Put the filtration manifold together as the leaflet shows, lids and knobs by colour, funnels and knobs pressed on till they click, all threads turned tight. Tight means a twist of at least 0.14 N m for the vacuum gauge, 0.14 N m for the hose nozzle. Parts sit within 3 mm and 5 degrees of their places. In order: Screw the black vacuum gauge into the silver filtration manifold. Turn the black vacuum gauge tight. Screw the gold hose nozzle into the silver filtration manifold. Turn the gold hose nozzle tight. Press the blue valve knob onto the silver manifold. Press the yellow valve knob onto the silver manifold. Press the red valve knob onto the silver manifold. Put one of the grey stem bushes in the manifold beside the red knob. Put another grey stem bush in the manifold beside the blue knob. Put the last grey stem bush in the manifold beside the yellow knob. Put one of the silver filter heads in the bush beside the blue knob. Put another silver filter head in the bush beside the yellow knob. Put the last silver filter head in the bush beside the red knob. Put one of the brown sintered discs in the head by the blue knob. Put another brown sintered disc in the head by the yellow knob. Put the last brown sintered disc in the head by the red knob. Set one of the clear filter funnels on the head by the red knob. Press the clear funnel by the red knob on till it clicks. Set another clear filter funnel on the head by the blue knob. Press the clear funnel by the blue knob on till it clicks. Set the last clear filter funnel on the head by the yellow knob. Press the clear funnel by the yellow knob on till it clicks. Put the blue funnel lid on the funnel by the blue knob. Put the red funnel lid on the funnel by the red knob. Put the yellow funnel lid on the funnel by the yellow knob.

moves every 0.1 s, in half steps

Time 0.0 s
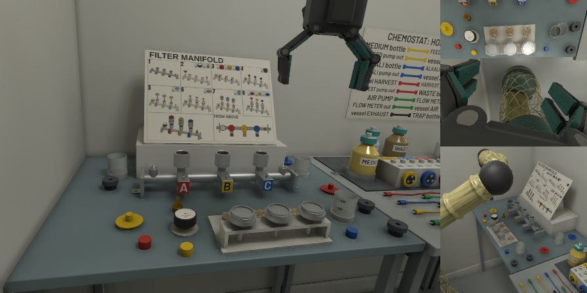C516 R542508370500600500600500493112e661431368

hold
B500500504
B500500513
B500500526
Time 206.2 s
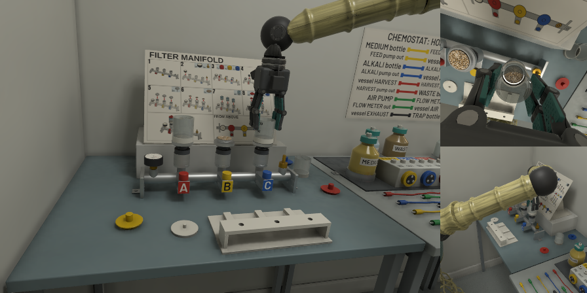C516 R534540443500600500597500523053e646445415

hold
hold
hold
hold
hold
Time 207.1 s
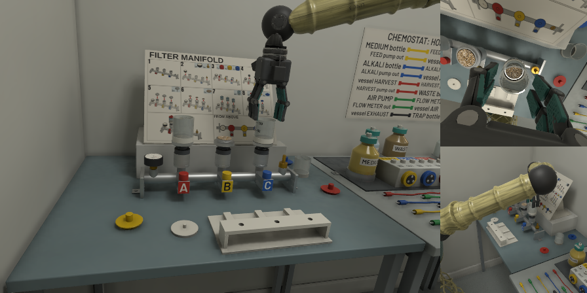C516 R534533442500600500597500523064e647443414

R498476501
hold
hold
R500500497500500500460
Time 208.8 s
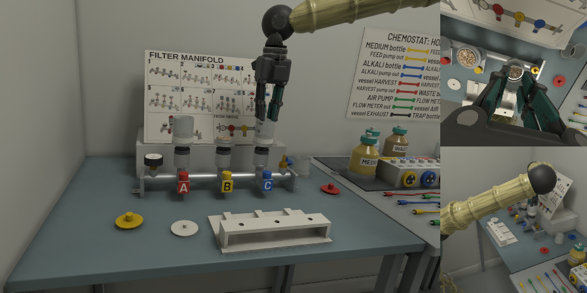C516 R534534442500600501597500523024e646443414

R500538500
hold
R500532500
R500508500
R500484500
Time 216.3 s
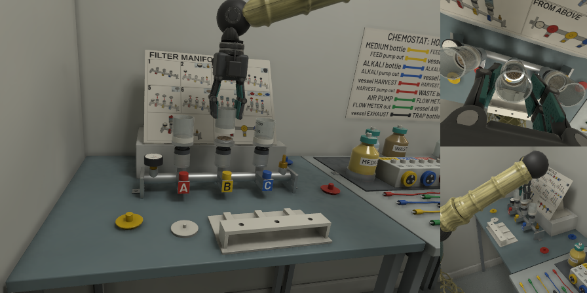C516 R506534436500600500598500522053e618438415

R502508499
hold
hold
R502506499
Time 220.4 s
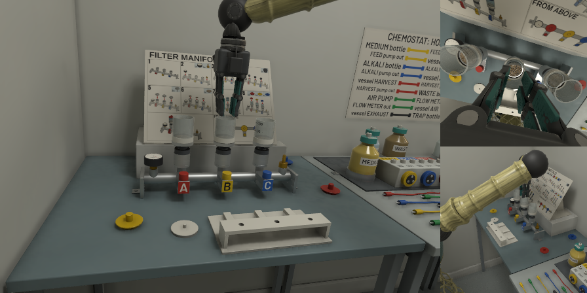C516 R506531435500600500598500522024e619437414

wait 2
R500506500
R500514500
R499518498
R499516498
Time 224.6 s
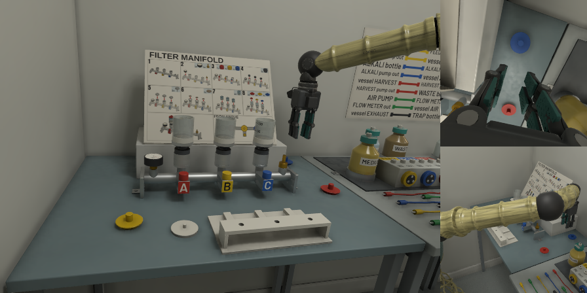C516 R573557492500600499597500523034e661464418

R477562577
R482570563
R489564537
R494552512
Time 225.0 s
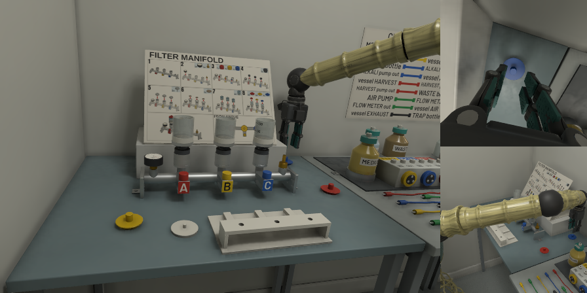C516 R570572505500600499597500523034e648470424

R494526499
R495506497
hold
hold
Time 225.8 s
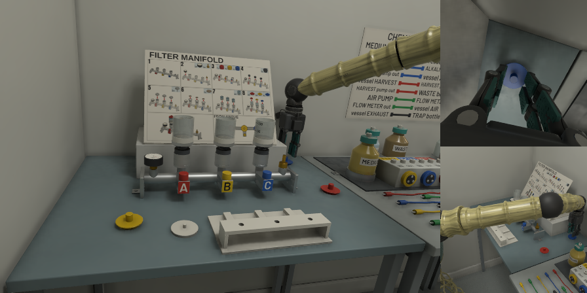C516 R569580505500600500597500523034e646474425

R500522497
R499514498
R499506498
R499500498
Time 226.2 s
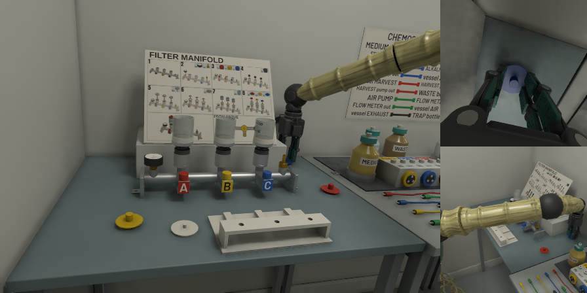C516 R569584505500600500597500523034e645475425

R499498498500502500474
hold
hold
hold
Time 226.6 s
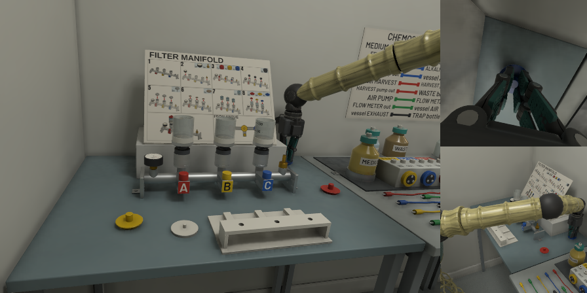C516 R569584505500600500598500522011e645475425

hold
hold
R502482499
R502462499
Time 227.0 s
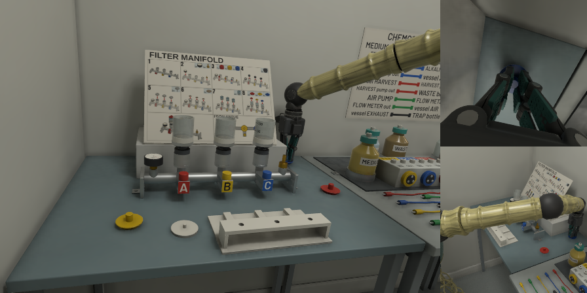C516 R569581505500600500598500522011e645475425

R499434498e508466491
R498414491e513456487
R504410466e538458480
R514420440
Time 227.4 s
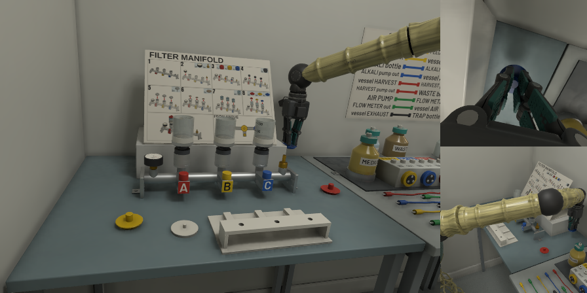C516 R570564501499600501598500522011e650467422

R520430422
R521442411
R519448405
R519450405
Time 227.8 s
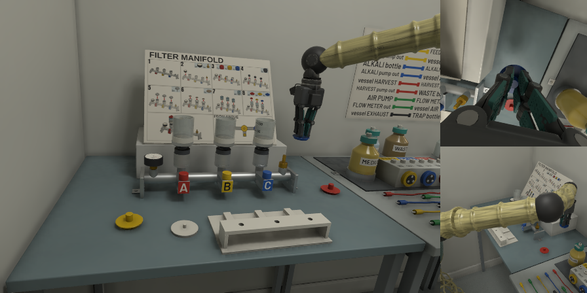C516 R574551482499600501598500522011e668462414

R519450405
R513450405
R494450407
R471450413
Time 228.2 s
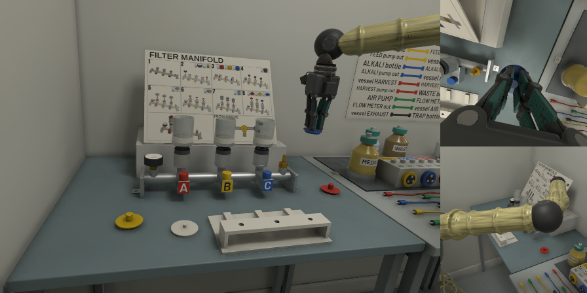C516 R575540462499600501598501522011e681462408

R445448429
R425448445
R412450455
R409450463
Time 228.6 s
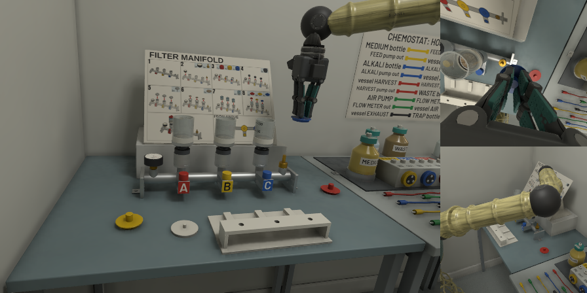C516 R558529450500600501598500522011e672452408

R407450467
R407456467
R408472466
R417492470500498500500
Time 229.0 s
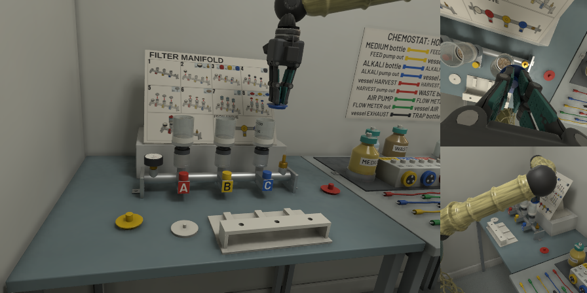C516 R538522443500600500598500522011e654441410

R448520483
R479538493
R500530500
hold
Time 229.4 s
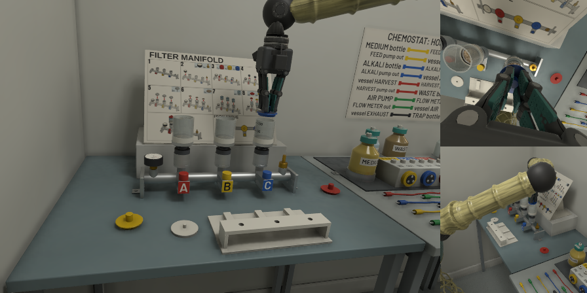C516 R534527442500600500597500523011e647440412

hold
hold
hold
hold
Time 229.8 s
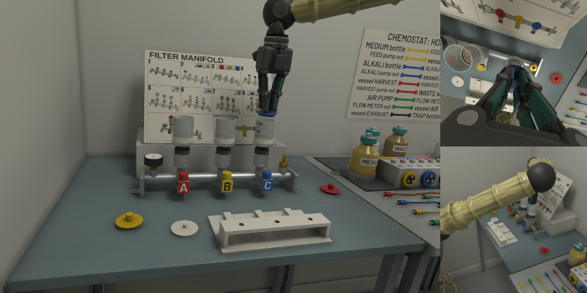C516 R534527442500600500597500523011e647440412

R502500499
R502500499
hold
hold
hold
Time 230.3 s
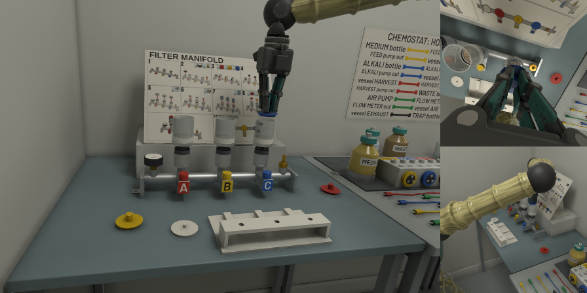C516 R534527442500600500597500523011e648440412

R498500501
R497504503
R497508503
R498510501
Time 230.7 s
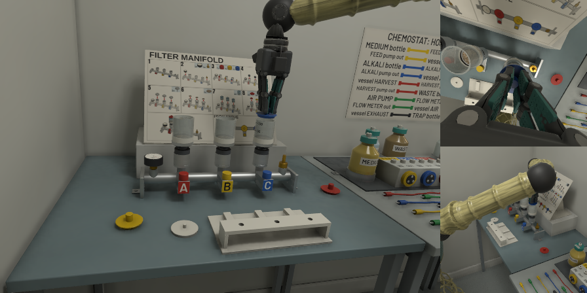C516 R534529443500600500597500523011e647441413

R499510498
R500510497
R499510498
R499510498
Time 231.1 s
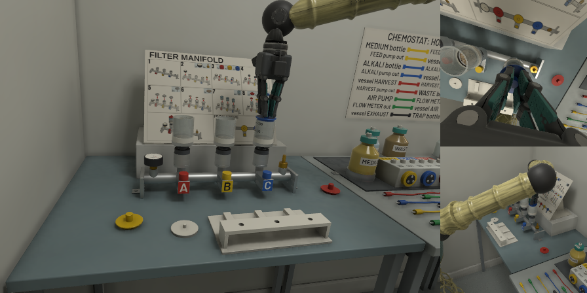C516 R534531443500600500597500523011e647442413

R500510500
R500506500
hold
hold
R499500498500500500510
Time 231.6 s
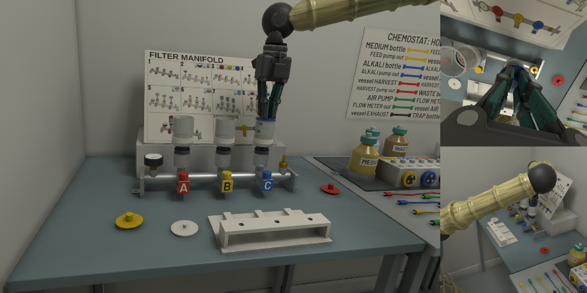C516 R534532443500600500597500523011e647442413

hold
hold
hold
hold
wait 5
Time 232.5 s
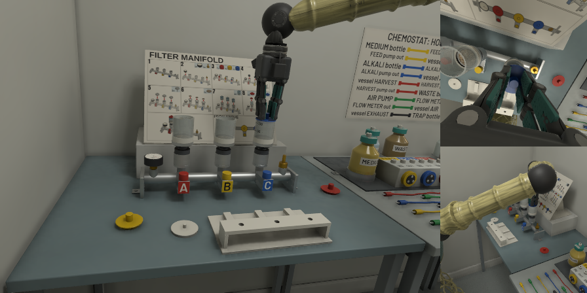C516 R534532443500600500597500523021e647442413

R499478498
R504456499500500500513
R533450499
R568460502
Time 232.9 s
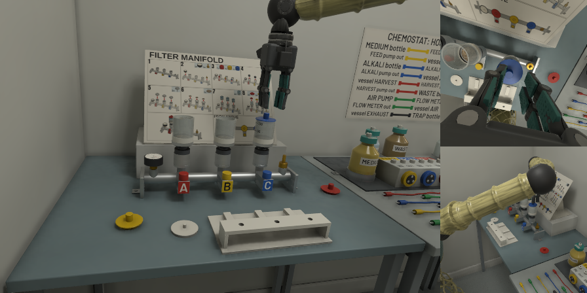C516 R539524443500600500597500523034e651441411

R591488504
R596518505
R586548505
R575568504e568550492
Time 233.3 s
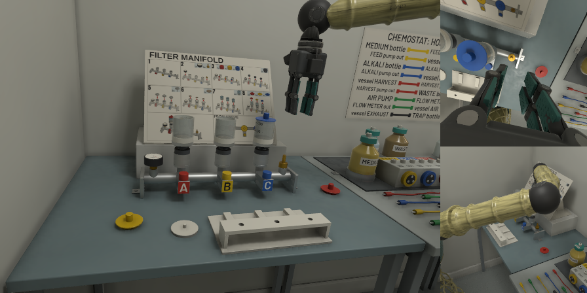C516 R558530444499600500597500523034e670450408

R571578502
R569580503
R569580503
R568580502
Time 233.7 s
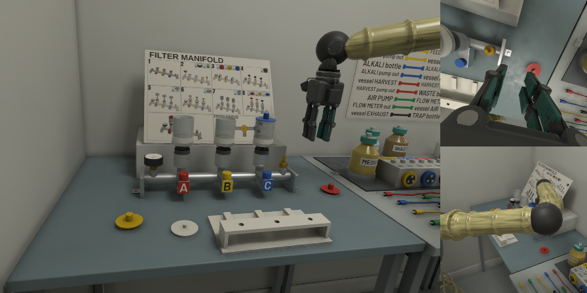C516 R574547445500600500597500523034e684463406

R568580502
R567580503
R558582502
R550584501
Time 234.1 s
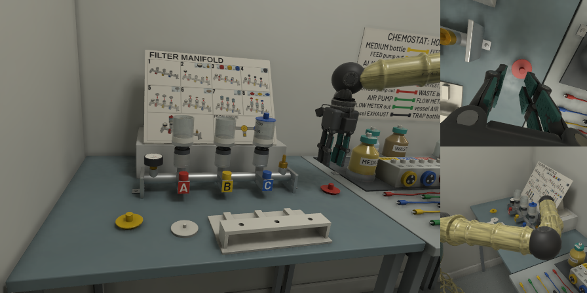C516 R588566446500600500597500523034e696480402

R528572500
R512552498500502500500
R502524499
hold
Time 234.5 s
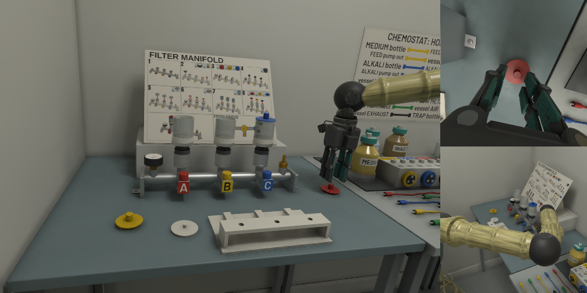C516 R591575446500600500598500522034e698485401

R499498498
hold
R500502500
R502510506
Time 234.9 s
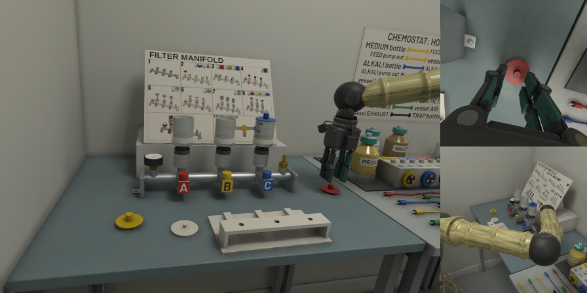C516 R591576446500600500598500522034e698485401

R505520509
R505526506
R501528502
R500524500
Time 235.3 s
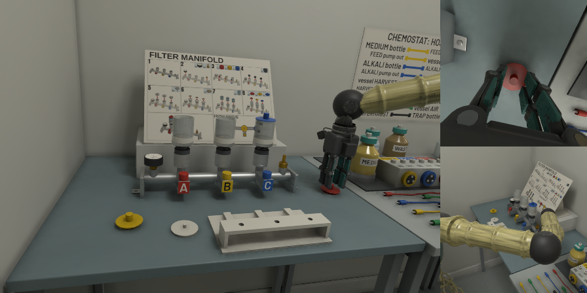C516 R592582447500600500598500522034e697484402

R499516498
R499508498
hold
hold
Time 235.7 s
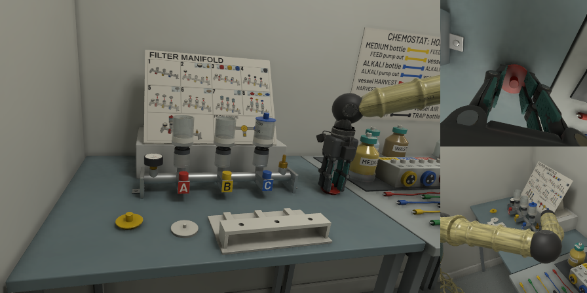C516 R592584447500600500598500522034e696484403

R500498500500498500474
hold
R499498498
hold
hold
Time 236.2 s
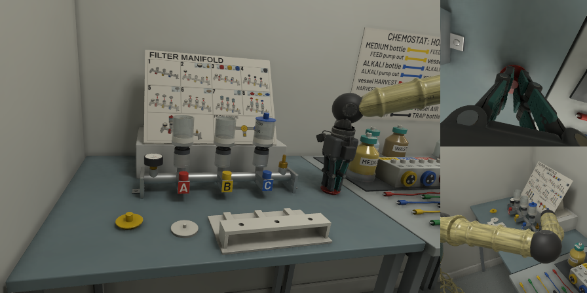C516 R592584447500600500597500523011e696484403

hold
R496482498
R490462498
R473440496
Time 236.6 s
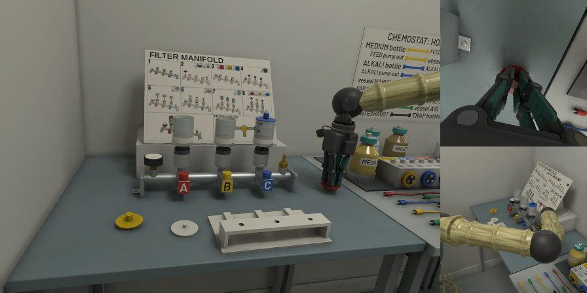C516 R590578447500600500597500523011e696483403

R455422492
R443410490
R437410486
R436408487
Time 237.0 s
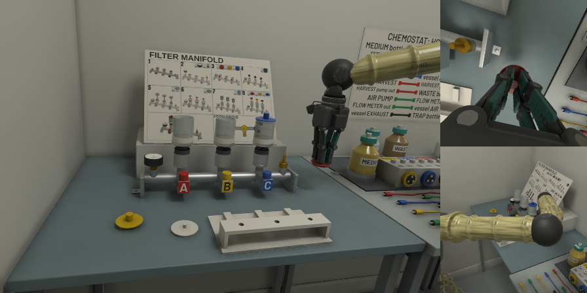C516 R578559445500600500597500523011e689471406

R437410489
R436410490
R436410490
R434410489
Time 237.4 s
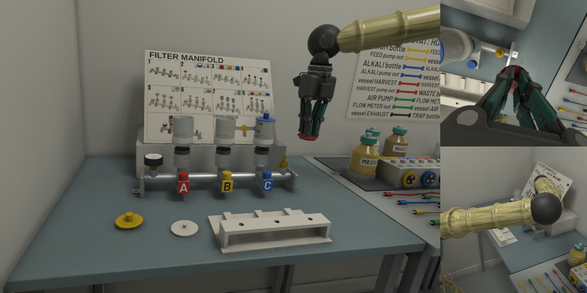C516 R564539443500600500597500523011e678457407

R433412487
R432416488500502500500
R426424488
R412446486
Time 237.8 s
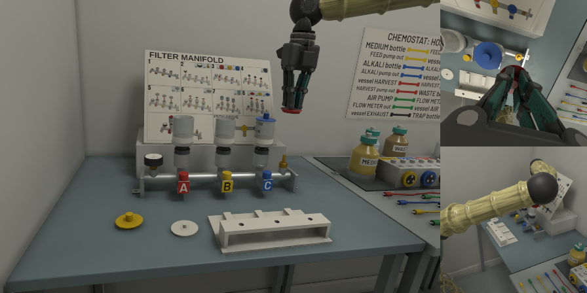C516 R548522441500600500598500522011e664443408

R398470482
R391488482
R391492482
R391494482
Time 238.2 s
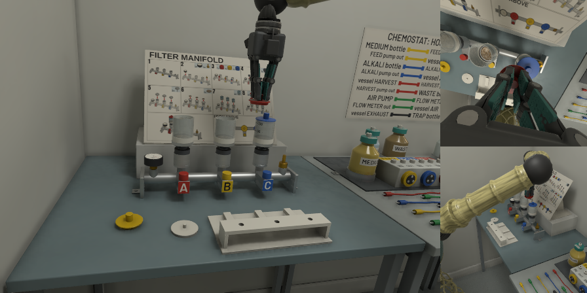C516 R524519437501600500598499522011e641434410

R393494481
R391496482
R391494482
R392494484
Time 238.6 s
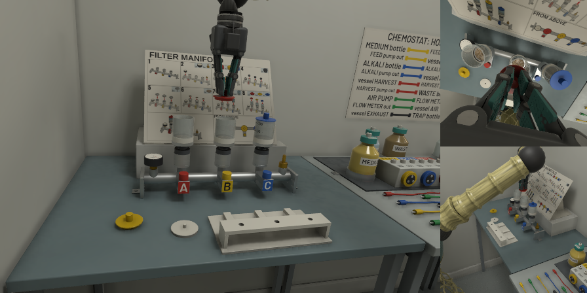C516 R500518433501600500598499522011e618431411

R392498484
R395512484
R408526487e407512493
R443540492e439514498
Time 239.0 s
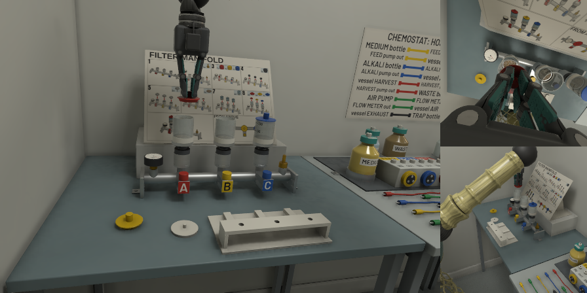C516 R478522430501600499598499522011e595433410

R480546498e475516504
R500530503
R503510503
hold
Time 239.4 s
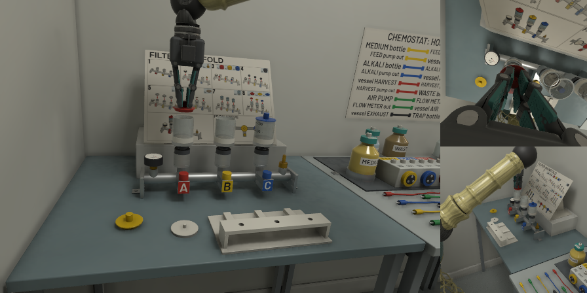C516 R478527430500600500598500522011e592435410

hold
hold
R502502499
R501506494
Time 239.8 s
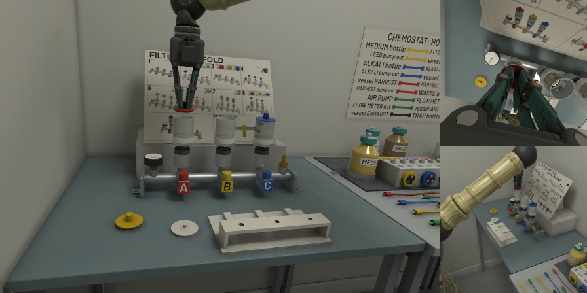C516 R478527430500600500598500522011e592435411

R501508492
R502510496
R502510499
R500512500
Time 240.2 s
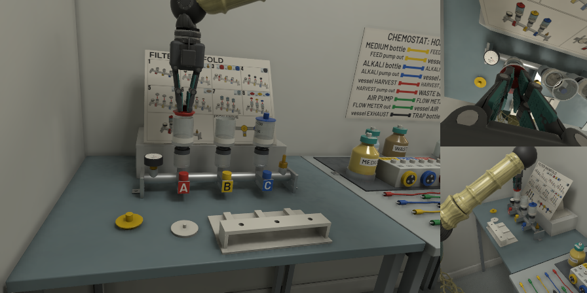C516 R478530429500600500598500522011e592435411

R500512500
R499510498
R499510498
R500510500
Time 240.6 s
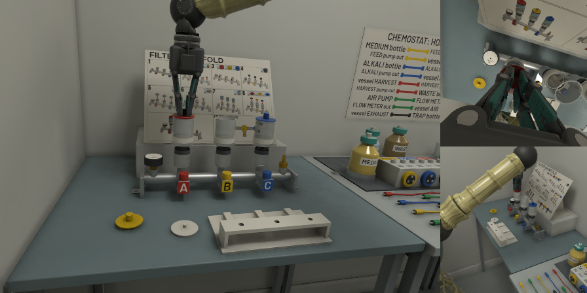C516 R478532429500600500598500522011e592437411

R500506500
hold
hold
R500500500500500500510
hold
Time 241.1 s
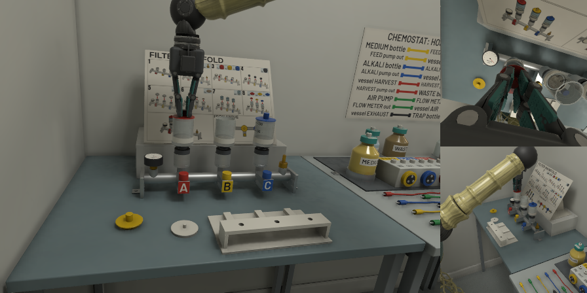C516 R478533429500600500598500522011e592437412

hold
hold
hold
hold
R499480498
